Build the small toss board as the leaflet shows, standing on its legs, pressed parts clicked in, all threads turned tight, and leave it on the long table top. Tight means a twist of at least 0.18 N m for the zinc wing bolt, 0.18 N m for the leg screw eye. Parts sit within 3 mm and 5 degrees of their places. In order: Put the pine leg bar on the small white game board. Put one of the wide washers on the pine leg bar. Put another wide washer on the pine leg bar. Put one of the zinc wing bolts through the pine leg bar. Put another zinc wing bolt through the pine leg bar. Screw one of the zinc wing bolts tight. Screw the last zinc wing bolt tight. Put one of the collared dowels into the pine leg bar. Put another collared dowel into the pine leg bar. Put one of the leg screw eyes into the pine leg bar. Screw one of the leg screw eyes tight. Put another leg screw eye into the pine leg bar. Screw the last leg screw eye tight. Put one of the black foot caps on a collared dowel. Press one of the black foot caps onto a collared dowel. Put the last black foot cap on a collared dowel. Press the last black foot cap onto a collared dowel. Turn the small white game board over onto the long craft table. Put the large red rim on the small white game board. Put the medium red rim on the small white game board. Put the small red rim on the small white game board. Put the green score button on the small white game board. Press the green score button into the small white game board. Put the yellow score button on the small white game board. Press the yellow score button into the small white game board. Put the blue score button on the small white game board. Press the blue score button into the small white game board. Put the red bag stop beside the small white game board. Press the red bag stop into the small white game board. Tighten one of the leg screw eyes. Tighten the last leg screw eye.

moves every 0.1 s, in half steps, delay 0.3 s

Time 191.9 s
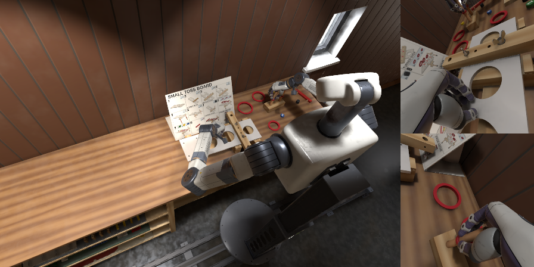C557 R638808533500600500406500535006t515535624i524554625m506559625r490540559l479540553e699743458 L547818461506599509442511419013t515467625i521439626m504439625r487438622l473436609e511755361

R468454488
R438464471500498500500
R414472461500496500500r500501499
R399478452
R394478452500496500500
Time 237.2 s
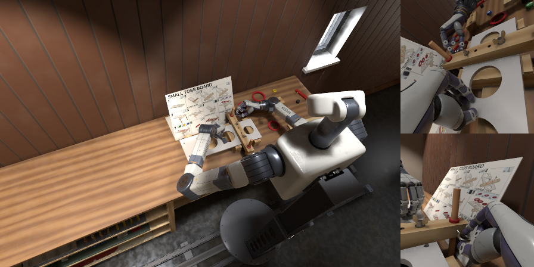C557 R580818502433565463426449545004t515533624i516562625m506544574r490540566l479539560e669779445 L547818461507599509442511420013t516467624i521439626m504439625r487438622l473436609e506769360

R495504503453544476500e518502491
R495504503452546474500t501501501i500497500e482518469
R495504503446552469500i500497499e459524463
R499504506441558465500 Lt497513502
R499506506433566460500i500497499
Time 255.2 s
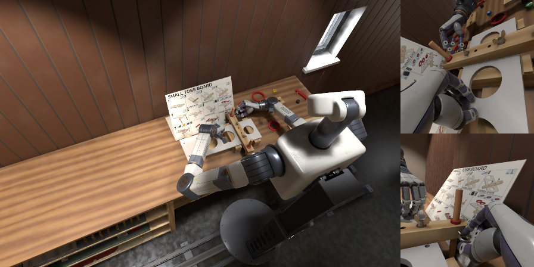C557 R580818502433564463426447542004t515533624i516561626m507544574r490540566l479539559e667779444 L547818461507599509442511420013t516467624i521439626m504439625r487438622l473436609e506769360

R498504504452546474500i499499499
R498504504452546474500
R495504503451548473500e489506491
R496504505446552469500t502502500i500497500
R496504505441558465500t502502499 Lt497514502
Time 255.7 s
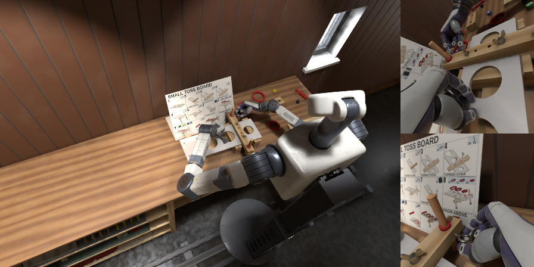C557 R580818502433564463447494585006t514532625i515563625m507544574r490540566l479539559e679781438 L547818461507599509442511420013t516467624i521439626m504439625r487438622l473436609e506769360

R496504505431566461500
R496504505425572459500i500497499e437484539
R496504505420576455500e444464571
R496504505421576454500e450446591
R495502503419576453500e450428598
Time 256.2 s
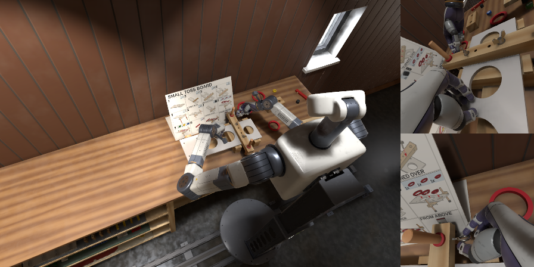C557 R580818502432564463497547588004t515533624i515561626m507544574r490540566l479539559e670783437 L547818461507599509442511420013t516467624i521439626m504439625r487438622l473436609e506769360

R498502504420574455500t501502500e446416596
R498502504420572455500e438410584
R499502506426568460500t501502500e429418564
R499500506444552470500
R498500504462534479500
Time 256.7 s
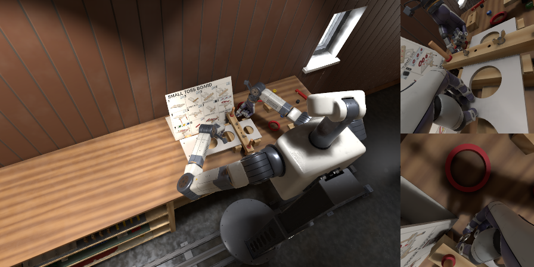C557 R579818501432564465562576518005t515532624i516560625m507544574r490540566l479539559e657769458 L547818461507599509442511420013t516467624i521439626m504439625r487438622l473436609e506769360

R498502504473524484500t502503500
R496502505474524486500
R496502505474524486500
R495502503477522487500
R498502504491508494500
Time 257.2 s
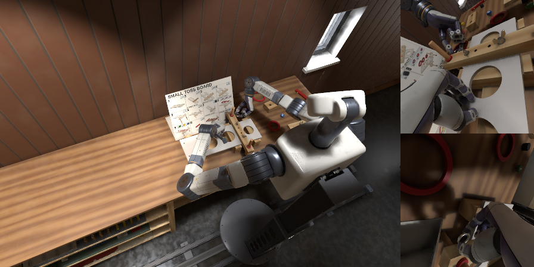C557 R580818502432564464573554458004t515532625i515561625m507544574r490540566l479539559e643755467 L547818461507599509442511420013t516467624i521439626m504439625r487438622l473436609e506768360

R500502507509490503500t502502499
R506504508521480510500t501501499i500498500
R506502508523476513500 Lt496514503
R506502508523476513500t499499500
R504502509523476513500
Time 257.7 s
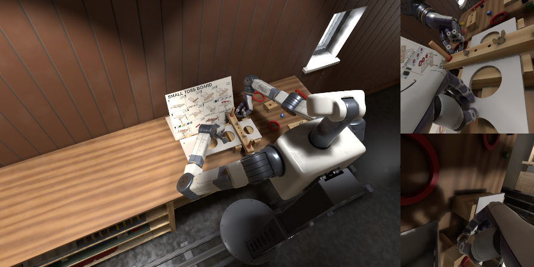C557 R580817502433565464571544446003t516534625i515561625m507544574r490540566l479539559e637750468 L547818461507599509442511420013t516467624i521439626m504439625r487438622l473436609e506768360

R509502511534468518500t499498501
R517502515552450528500e595538492
R521500517568434537500i500501500e615538486
R515502512574426542500e614538473
R504502507578424545500
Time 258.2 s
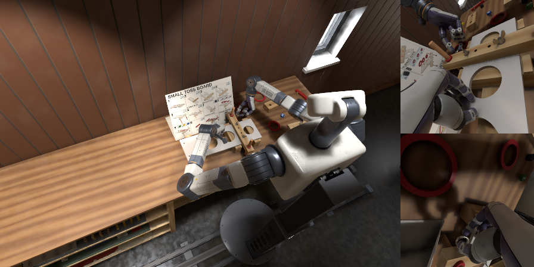C557 R582817503433565464574563476003t515534624i516560626m507544574r490540566l479539559e650759466 L547818461507599509442511420013t516467624i521439626m504439625r487438622l473436609e506768360

R499502506578426545500
R496502505578426545500
R496504505576426543500
R496504505574430540500
R497502507559444535500 Lt497514502
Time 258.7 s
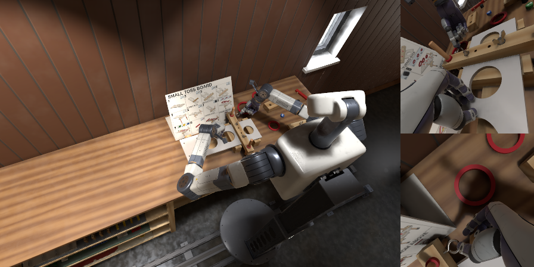C557 R586816505433564463535571561004t515533625i516560626m507544574r490540566l479539559e677767459 L547818461507599509442511420013t515467624i521439626m504439625r487438622l473436609e506769360

R497504507548454528500e533488500
R497506507541460526500
R497504509539464522500
R498504508535468520500
R497504507534468518500
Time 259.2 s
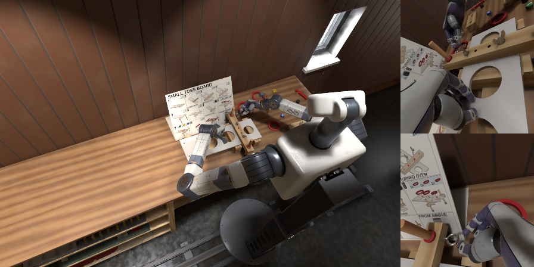C557 R585816504433565463472524593004t515533625i516560626m507544574r490540566l479539559e692767454 L547818461507599509442511420013t515467624i521439626m504439625r487438622l473436609e506769360

R496504505534468518500e470542462
R496504505535466520500e455552453
R495504503542460523500e431552454
R493504504549452527500e410542469
R494506502555448528500e399522492
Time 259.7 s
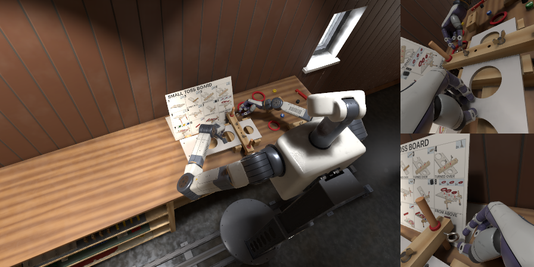C557 R585816505433565464444488582004t515533625i516560626m507544574r490540566l479539559e691770451 L547818461507599509442511420013t516467624i521439626m504439625r487438622l473436609e506769360

R490508499557446532500
R484506498557444532500
R481504496549450527500
R473506492529472515500
R469510489501498497500
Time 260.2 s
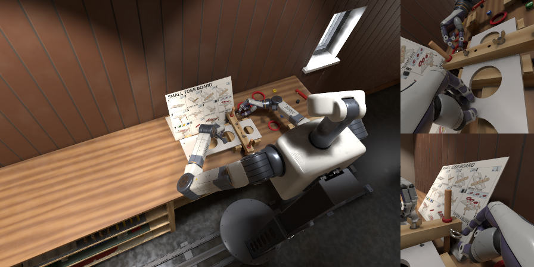C557 R585817505432564464426445539004t515533625i516561626m507544574r490540566l479539559e670777447 L547818461507599509442511420013t516467624i521439626m504439625r487438622l473436609e506768360

R478510493471528481500
R491506501449548469500
R499504503443556468500
R498502504446554469500
R498502504447554470500
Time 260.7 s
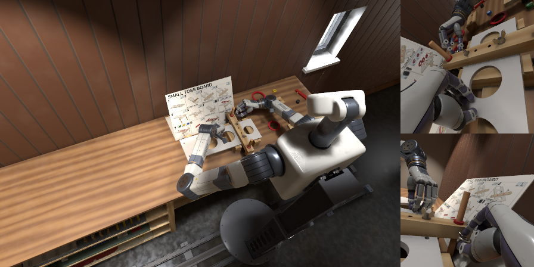C557 R579818502433564463427435520005t515532625i516561626m507544574r490540566l479539559e661775451 L547818461507599509442511420013t516467624i521439626m504439625r487438622l473436609e506768360

R499504506450550471500t500501499
R498504504452548474500
R495504503455544475500e513506487
R495504503453544476500t501502499i500498499e487516477
R495504503448550472500
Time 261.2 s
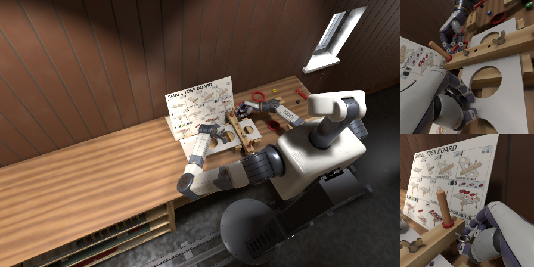C557 R579818502433565463437478575006t515532625i516562626m507544574r490540566l479539559e678780440 L547818461507599509442511420013t515467624i521439626m504439625r487438622l473436609e506768360

R498504504446554469500t501502500
R499504506438560464500t501502500
R497504507429566461500
R496504505424572457500e437478546 Lt498514503
R495504503420576455500i499498500e449456579
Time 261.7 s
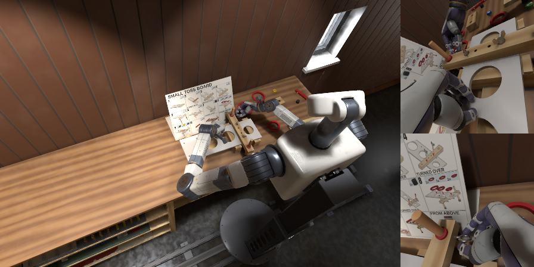C557 R579817501432564464475526593005t514532624i516561625m507544574r490540566l479539559e676783437 L547818461507599509442511420013t516467624i521439626m504439625r487438622l473436609e506769360

R498504504421574454500e451440592
R498504504419576453500t502502500e446428596
R497504502420574455500e443418591
R498502504420574455500e437412582 Lt497514502
R499500506431564461500e432422557
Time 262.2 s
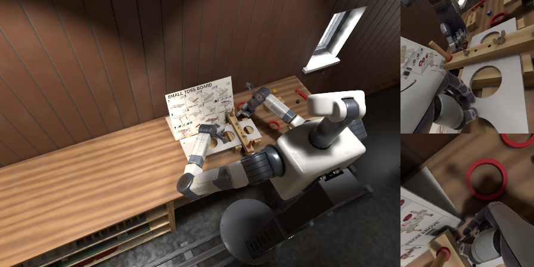C557 R579818501432564464543575550004t515533624i515561626m507544574r490540566l479539559e662776450 L547818461507599509442511420013t516467624i521439626m504439625r487438622l473436609e506769360

R497500507450548471500
R496502505466532482500
R497502502474524486500
R498504504476522485500
R496504505476522485500i500498499
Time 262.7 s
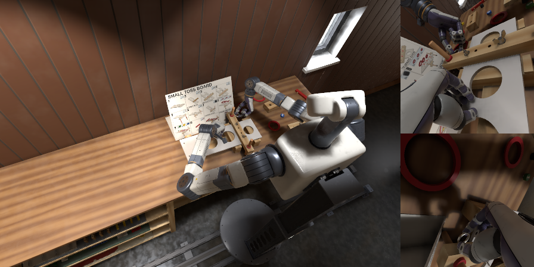C557 R579817502432564464574560469004t515533624i515561626m507544574r490540566l479539559e646757466 L547818461507599509442511420013t516467624i521439626m504439625r487438622l473436609e506768360

R495502503477522487500 Lt497514502
R497502502484514491500t501501500
hold
hold
Rt500501500
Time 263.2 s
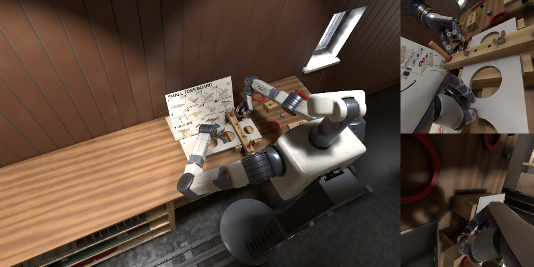C557 R579817501432564464570541442004t515533624i515561625m507544574r490540566l479539559e634747469 L547818461507599509442511420013t516467624i521439626m504439625r487438622l473436609e506768360

Lt496514502
R497504507503496501500
R500504507512488507500t500500499
R503502508519482511500
R507502507523478513500t500499500
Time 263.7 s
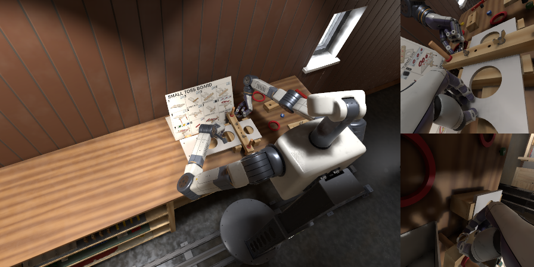C557 R579817501433564464570539440004t515533625i515561625m507544574r490540566l479539559e631744469 L547818461507599509442511420013t516467624i521439626m504439625r487438622l473436609e506768360

R506502508523476513500
R504504509523476513500i500497500 Lt497514503
R504502509526476514500 Lt497513503
R513500513542460523500
R521500517561442534500i500499499e608540489
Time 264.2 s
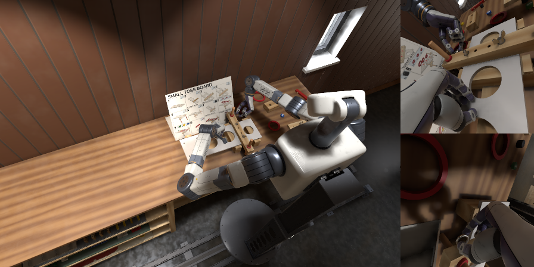C557 R581817502433564464574554459004t515533624i515561625m507544574r490540566l479539559e643755467 L547818461507599509442511420013t515468624i521439626m504439625r487438622l473436609e506768360

R519502514571430539500i500501500e619534484
R511502509576424543500e616530476
R502502506578424545500i500502500e607524470
R496502505576426543500
R495502503579426544500i500501500
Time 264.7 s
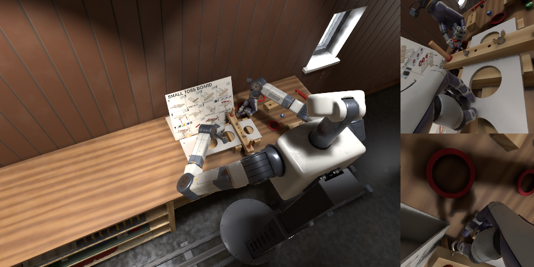C557 R585817505433565464563575517003t515533624i516559625m507544574r490540566l479539559e664763464 L547818460507599509442511420013t516467624i521439626m504439625r487438622l473436609e506769360

R495504503578426545500
R497504507566436538500
R498504508553450530500
R496504508544460526500 Lt497514502
R496506505540462524500
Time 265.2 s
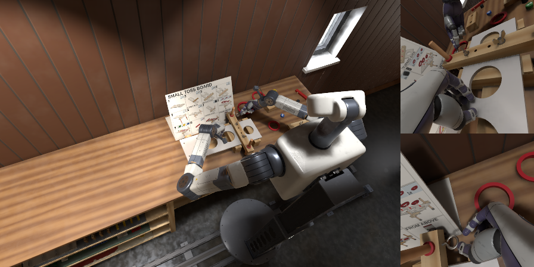C557 R585816504433565463498548588004t515533624i516560625m507544574r490540566l479539559e688767456 L547818460507599509442511420013t515467624i521439626m504439625r487438622l473436609e506769360

R498504508536464522500
R498504508534468518500
R496504508534470518500e480534470
R496504505531470518500e465552454
R495504503534466518500e449554452
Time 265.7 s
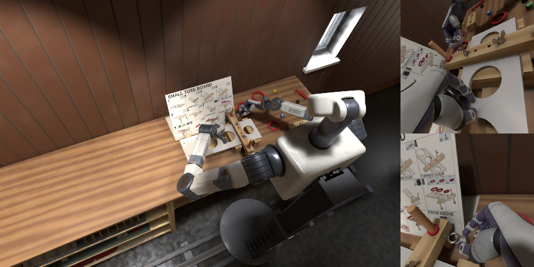C557 R585816504433564463456506590004t515533624i516561625m507544574r490540566l479539559e694765456 L547818461507599509442511420013t515467624i521439626m504439625r487438622l473436609e506769360

R495504503543458522500e426550458
R495506503552450528500e407536475
R493506500554446531500 Lt498514503
R487506499558444533500
R486506500560442532500
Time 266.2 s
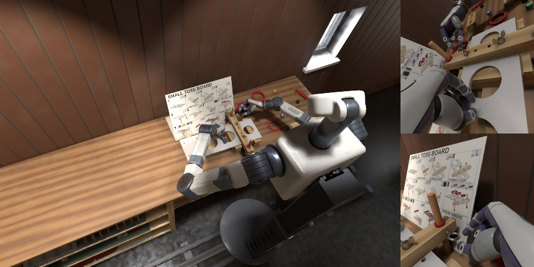C557 R585816505433565464434470568004t515533624i516561625m507544574r490540566l479539559e683776446 L547818461507599509442511420013t515467624i521439626m504439625r487438622l473436609e506769360

R477506494544458523500
R468506488
R473510489487510492500
R483508497459538474500e542546441
R495504503445552467500 Lt496514502
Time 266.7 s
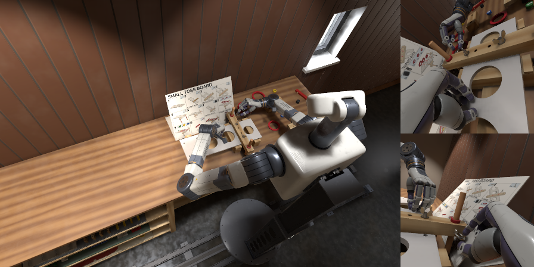C557 R582817504432564464429431511004t515533624i516561625m507544574r490540566l479539559e661772455 L547818461507599509442511420013t516467624i521439626m504439625r487438622l473436609e506769360

R499502506443556468500
R499502506444556470500
R498504504447552470500 Lt497514502
R497504502451548473500e547498491
R497502502452546474500i499500500e521506484
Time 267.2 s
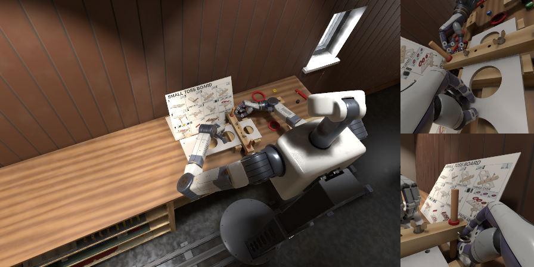C557 R579818502433565463427454551005t515532625i516561625m507544574r490540566l479539559e670780443 L547818461507599509442511420013t515467624i521439626m504439625r487438622l473436609e506769360

R495502503452546474500t500503499e496514476
R495504503448550472500t501503499
R496504505446552469500i500498500
R497506507442558467500
R497506507434564462500 Lt497514503
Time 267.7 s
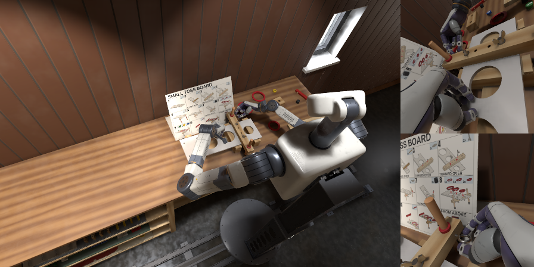C557 R579817501433564463452501588006t514532625i515562626m507544574r490540566l479539559e679782438 L547818461507599509442511420013t515467624i521439626m504439625r487438622l473436609e506769360

R496504505426570458500e437486535
R495504503420574455500e443464566
R495504503424572457500t502502500i500498499e453448584
R498504504431564461500e459444583
R501504504442552467500e465446571
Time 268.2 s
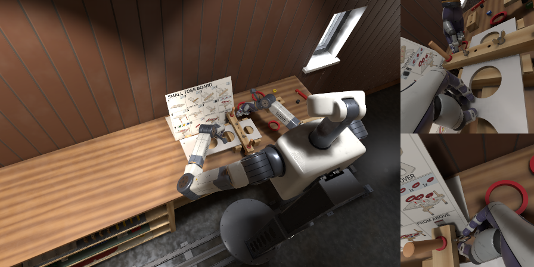C557 R579817501432564464509556582005t515533624i515561626m507544574r490540566l479539559e667782439 L547818460507599509442511420013t515467624i521439626m504439625r487438622l473436609e506769360

R499504503456536474500e472456552
R499502503469526482500e479466538
Lt497515502
R499502503495504496500
R498502504
